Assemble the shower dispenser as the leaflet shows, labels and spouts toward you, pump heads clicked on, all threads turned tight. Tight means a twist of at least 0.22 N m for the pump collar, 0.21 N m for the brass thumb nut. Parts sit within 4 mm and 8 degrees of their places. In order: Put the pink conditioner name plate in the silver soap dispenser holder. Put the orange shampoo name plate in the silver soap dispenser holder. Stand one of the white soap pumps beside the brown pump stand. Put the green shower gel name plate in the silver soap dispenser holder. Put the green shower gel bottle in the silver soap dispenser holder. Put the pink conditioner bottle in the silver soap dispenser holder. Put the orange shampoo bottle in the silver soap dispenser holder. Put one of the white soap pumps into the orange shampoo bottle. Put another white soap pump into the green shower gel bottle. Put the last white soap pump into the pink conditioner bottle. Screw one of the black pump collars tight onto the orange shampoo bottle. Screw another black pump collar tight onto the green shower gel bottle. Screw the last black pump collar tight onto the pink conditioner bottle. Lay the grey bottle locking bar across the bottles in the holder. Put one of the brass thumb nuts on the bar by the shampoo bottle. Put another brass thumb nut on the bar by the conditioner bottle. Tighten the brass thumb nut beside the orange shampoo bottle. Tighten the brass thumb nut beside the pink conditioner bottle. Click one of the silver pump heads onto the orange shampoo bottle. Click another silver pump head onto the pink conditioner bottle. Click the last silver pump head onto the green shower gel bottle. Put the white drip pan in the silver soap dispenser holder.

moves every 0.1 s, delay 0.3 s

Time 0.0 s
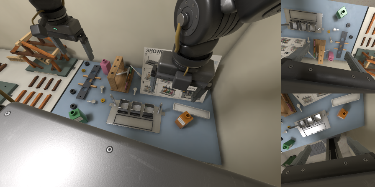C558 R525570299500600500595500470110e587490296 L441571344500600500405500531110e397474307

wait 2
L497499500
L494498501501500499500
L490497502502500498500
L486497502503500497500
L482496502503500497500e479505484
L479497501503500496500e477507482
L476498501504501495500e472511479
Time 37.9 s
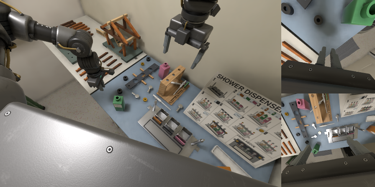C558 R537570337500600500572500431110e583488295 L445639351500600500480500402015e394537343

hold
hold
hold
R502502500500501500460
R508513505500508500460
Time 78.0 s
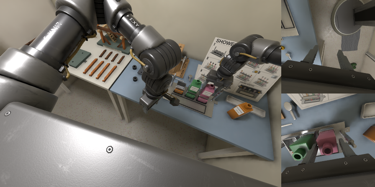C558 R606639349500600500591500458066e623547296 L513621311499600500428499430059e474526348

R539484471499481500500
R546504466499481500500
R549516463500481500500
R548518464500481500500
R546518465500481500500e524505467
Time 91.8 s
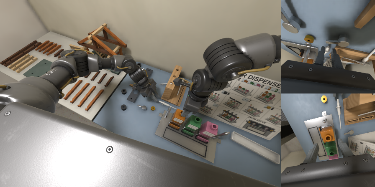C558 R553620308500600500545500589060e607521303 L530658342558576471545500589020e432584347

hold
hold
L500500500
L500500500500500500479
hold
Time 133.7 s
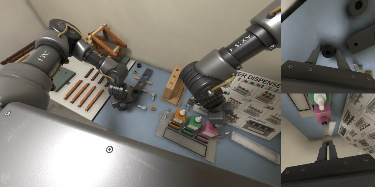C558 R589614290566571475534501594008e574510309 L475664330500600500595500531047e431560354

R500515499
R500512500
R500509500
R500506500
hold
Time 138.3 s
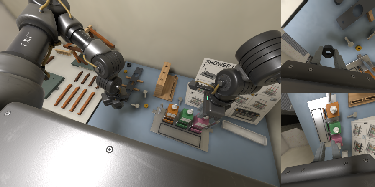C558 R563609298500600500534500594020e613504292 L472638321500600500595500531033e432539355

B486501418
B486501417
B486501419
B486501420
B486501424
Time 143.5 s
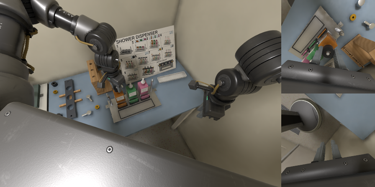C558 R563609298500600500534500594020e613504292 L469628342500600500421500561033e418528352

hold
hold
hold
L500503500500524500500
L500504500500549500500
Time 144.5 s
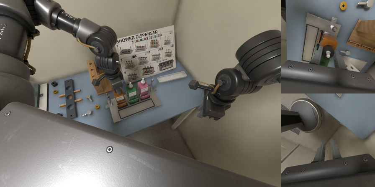C558 R563609298500600500534500594020e613504292 L469631342500600500465500593033e419529352

L500502501500560500500
L500502501500560500500
L500502501500560500500e497508500
L500502501500560500500
L499502501500560500500
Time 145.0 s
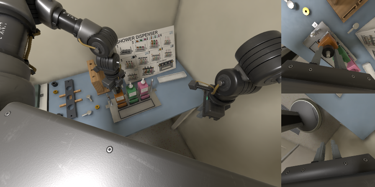C558 R563610298500600500534500594020e613505293 L469631342500600500566500575033e420528353

L500502501500560500500
L500502501500560500500e501498501
L500502501500560500500
L500502501500560500500
L500501500500561500500e501497500
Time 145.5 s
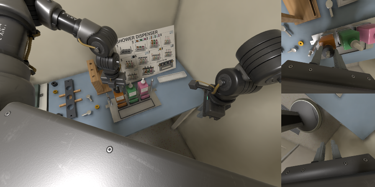C558 R563609298500600500534500594020e613504292 L469631342500600500597500477033e419530353

L500501500500561499500
L500501500500561500500e501496500
L500501500500561500500
L500501500500560500500e499504500
L500500500500560500500
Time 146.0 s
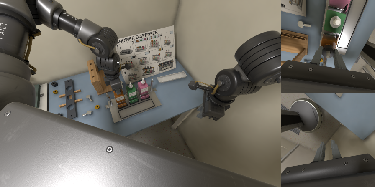C558 R563610298500600500534500594020e613505293 L469631342500600500525500403033e419529352

L500500500500560500500
L500500500500560500500
L500500500500561500500
L500500500500557500500
L500500500500536500500
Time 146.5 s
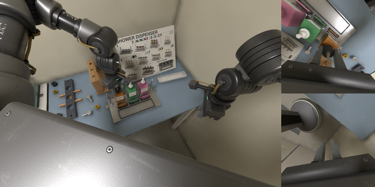C558 R563609298500600500534500594020e613504292 L469631342500600500426500433033e419529352

L500500500500514500500
hold
hold
L500500500500500500500
hold
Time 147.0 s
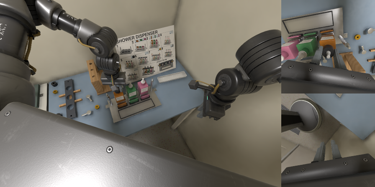C558 R563609298500600500534500594020e613504292 L469631342500600500400500502033e419529352

L500500500500500500510
L500500500500500500509
hold
hold
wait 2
L500500500500487500500
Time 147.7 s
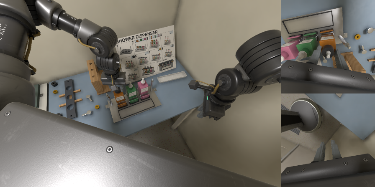C558 R563609298500600500534500594020e613504292 L469631342500600500400500502042e419529352

L500500500500463500500e500500500
L500500500500445500500
L500499500500439500500
L500500500500439500500e499502500
L500500500500439500500
L500500500500438500500
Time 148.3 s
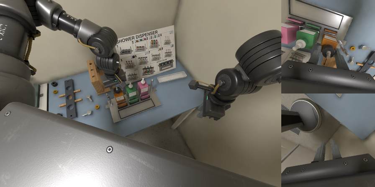C558 R563609298500600500534500594020e613504292 L469631342500600500414500449042e419530352

L500500499500438500500e499502500
L500500499500438500500
L500500500500437500500
L500500500500438501500e499502501
L500500500500438501500
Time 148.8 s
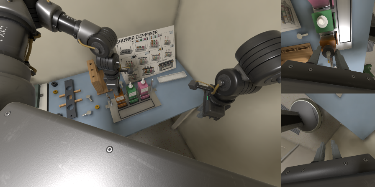C558 R563609298500600500534500594020e613505292 L469631342500600499508499400042e418531352

L500500500500439500500e499500500
L500500500500438500500
L500499500500438500500
L500500499500438501500
L500500500500439501500e502501500
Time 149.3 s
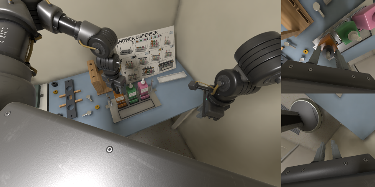C558 R563610298500600500534500594020e613505293 L469632342500600499593500464042e417533353

L500500500500438500500
L500499500500438500500
L500500499500438500500e501502500
L500500500500439501500
L500500500500438500500
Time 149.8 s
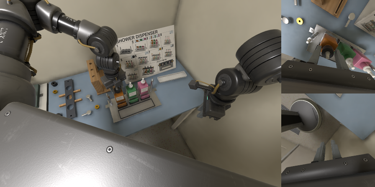C558 R563609298500600500534500594020e613504292 L469631342500600499574500568042e417533352

L500500500500438500500e498501500
L500500500500438500500
L500500500500438500500
L500500499500438500500
L500500500500451500500e500499500
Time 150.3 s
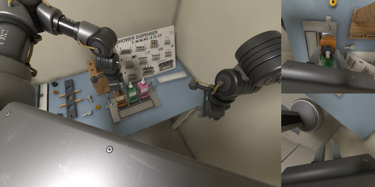C558 R563610298500600500534500594020e613505292 L469632342500600500472500596042e416535352

L500500500500476500500
L500500500500493500500
hold
hold
L500499500500501500460
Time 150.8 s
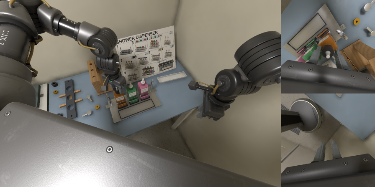C558 R563610298500600500534500594020e613505293 L469632342500600500413500549042e416536352

L500499500500500500460
L500500500500500500461
hold
L500500500500514500500
L500500500500537500500
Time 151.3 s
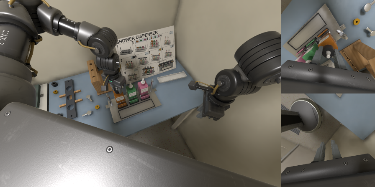C558 R563610298500600500534500594020e613505293 L469632342500600500412500548033e416536352

L500500500500555500500
L500500500500561500500e502497500
L500500500500561500500
L500500500500562500500
L500500500500562500500e503498500
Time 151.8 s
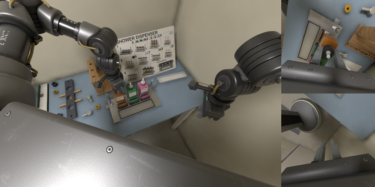C558 R563610298500600500534500594020e613505293 L469632342500600500452500588032e416536353

L500500500500562500500
L500500500500563500500
L499500500500562500500e502497500
L499500500500562500500
L499500500501561500500
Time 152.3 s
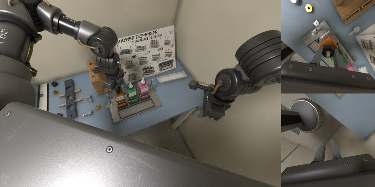C558 R563609298500600500534500594020e613504292 L469631342500600499558501582032e417534353

L500501500501562500500e502497501
L500500500500562500500
L500500501500563500500
L500501501500562500500e501497500
L500500500500562500500
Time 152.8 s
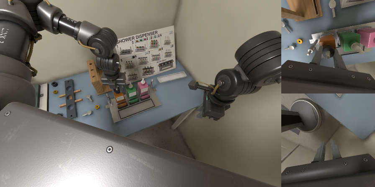C558 R563610298500600500534500594020e613505293 L469632342500600499599500484032e417534353

L500500500501562500500
L500500500500562499500e500497500
L500500501500562499500
L500500500500563500500
L500500500500563500500e503497500
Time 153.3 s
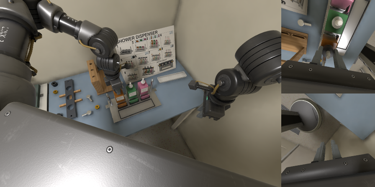C558 R563609298500600500534500594020e613505292 L469632342500600500530500405032e418532353

L500500500500563500500
L500500500500561499500
L500500500500561499500e503496499
L500500500500562500500
L500500500500549500500
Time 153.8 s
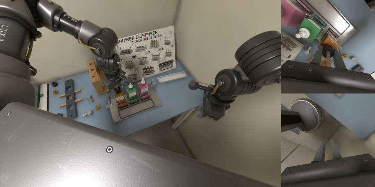C558 R563610298500600500534500594020e613505292 L469632342500600499427499432032e419531353

L500500500500525500500
L500500500500507500500
hold
hold
L500500500500500500510
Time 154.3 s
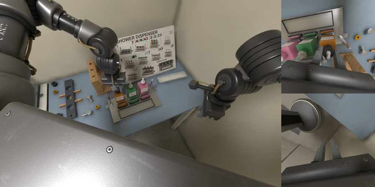C558 R563609298500600500534500594020e613504292 L469632342500600499400500502032e419529352

hold
hold
hold
hold
hold
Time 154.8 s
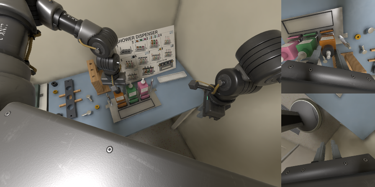C558 R563609298500600500534500594020e613504292 L469632342500600499400500503042e419529352

L500500500500487500500
L500500500500463500500
L500500500500445500500e499501500
L500500499500439500500
L500499499500438500500
L500500500500438500500
L500500500500438500500e499501500
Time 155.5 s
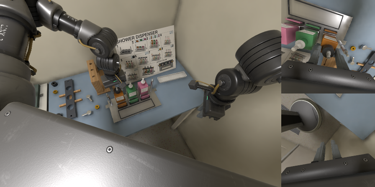C558 R563609298500600500534500594020e613504292 L469632342500600499414500449042e419530352

L500500500500438501500
L500499500500438501500
L500500500500439500500e500502499
L500500500501438500500
L500500499500438500500
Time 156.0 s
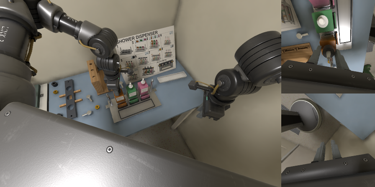C558 R563610298500600500534500594020e613505292 L469632342500600499508499400042e418532353

L500499500500438500500
L500500500500438500500e501501500
L500500500500438501500
L500500500500437501500
L500500500500438500500
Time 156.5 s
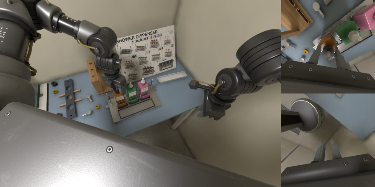C558 R563609298500600500534500594020e613504292 L469631342500600499593500463042e417533352

L500500500500439500500e499501500
L500500499500438500500
L501500500500438500500
L500500500500439500500e499501500
L500500500500438501500
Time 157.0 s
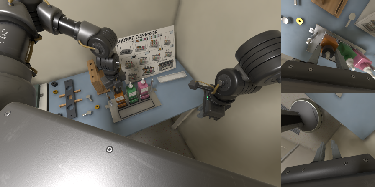C558 R563609298500600500534500594020e613505292 L469632342500600499574500568042e417534352

L500500500500438501500
L500500499500438500500
L500499500500438500500e499502499
L500500500500438500500
L500500500500451500500
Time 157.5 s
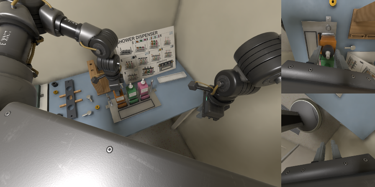C558 R563610298500600500534500594020e613505293 L469633342500600500472500596042e417536353

L500499500500475500500
hold
hold
hold
hold
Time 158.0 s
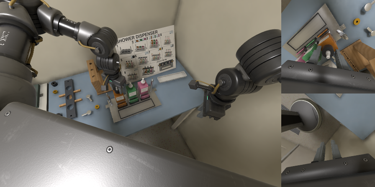C558 R563609298500600500534500594020e613504292 L469632342500600500413500548042e416536353

L500500499
L500501499
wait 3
L500500500500500500460
L500500500500500500460
L500500500500500500460
L500500500500500500466
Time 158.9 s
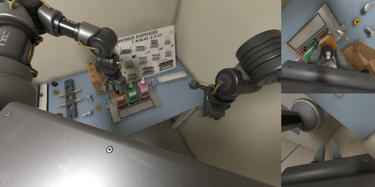C558 R563609298500600500534500594020e613504292 L469632342500600499413500549042e416537353

hold
hold
L500500500500513500500e503497500
L500500500500537500500
L500500500500555500500
L500500500500561500500e502498500
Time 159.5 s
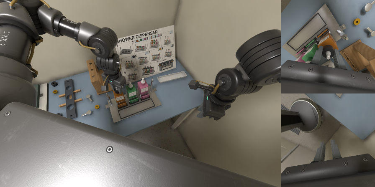C558 R563609298500600500534500594020e613504292 L469632342500600499413500549032e416537353

L500500500500562500500
L500500500500561500500e500496501
L500500500500562500500
L500500500500562500500
L500501500500562500500e501497500
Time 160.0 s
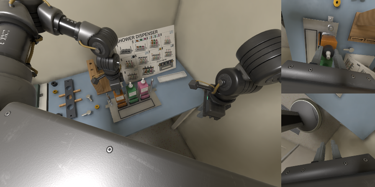C558 R563609298500600500534500594020e613504292 L469632342500600499483501599032e416535353

L500500500500562500500
L500500500500562500500
L500500500500562500500e502496500
L499500500500562500500
L499500500500562499500
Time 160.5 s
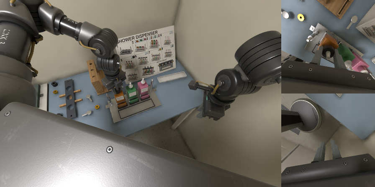C558 R563609298500600500534500594020e613505292 L469632342500600499581501559032e417534353

L500500500500562500500e500497501
L500500500500562500500
L500500500500562500500e504495500
L500501500500562500500
L500500500500562500500
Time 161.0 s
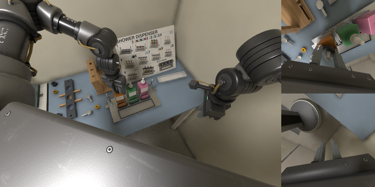C558 R563609298500600500534500594020e613504292 L469633342500600499588500453032e417533353

L500500500500562500500e500497501
L500500500500562500500
L500500500500562500500
L500500500500562500500e500496500
L500500500500562500500
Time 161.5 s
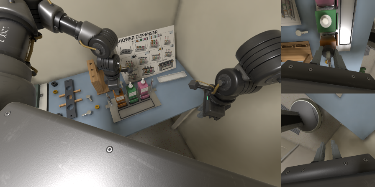C558 R563609298500600500534500594020e613505292 L469633342500600499497499400032e418532353

L500500500500562500500
L500500500500562500500e502496500
L500500500500548500500
L500500500500525500500
L500499500500507500500
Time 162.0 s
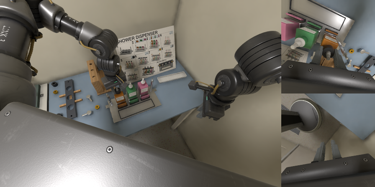C558 R563610298500600500534500594020e613505293 L469633342500600500409500459032e419531353

hold
hold
L500500500500500500510
hold
hold
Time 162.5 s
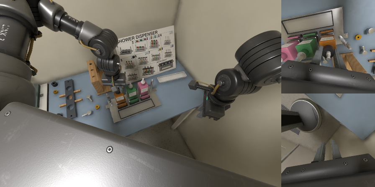C558 R563609298500600500534500594020e613505292 L469633342500600499400500502032e420530353

hold
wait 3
L500500500500482500500
L500500500500458500500
L500500500500443500500e498501500
L500500500500439500500
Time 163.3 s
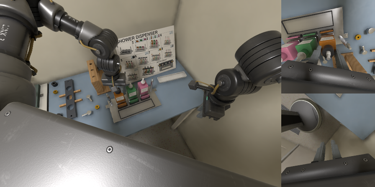C558 R563609298500600500534500594020e613505292 L469633342500600499400500502042e420530353

L500499500500438500500
L500500500500438500500e498501500
L500500500500438500500
L500500500500438501500
L500500499500438501500
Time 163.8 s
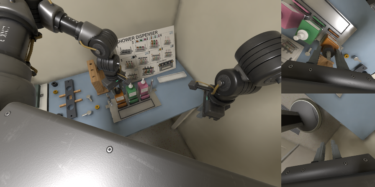C558 R563610298500600500534500594020e613505292 L469633342500600499439499421042e418532353

L500500500500439501500e501501500
L500500500501438500500
L500499500501438500500
L500499499500438500500
L500500500500438500500e501502500
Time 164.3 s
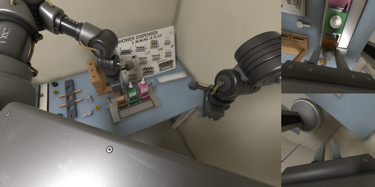C558 R563610298500600500534500594020e613505292 L469633342500600499544499410042e418533353

L500500500500439500500
L500500500500439500500
L500500500500438500500e499501500
L500500500500438501500
L500500500500438501500
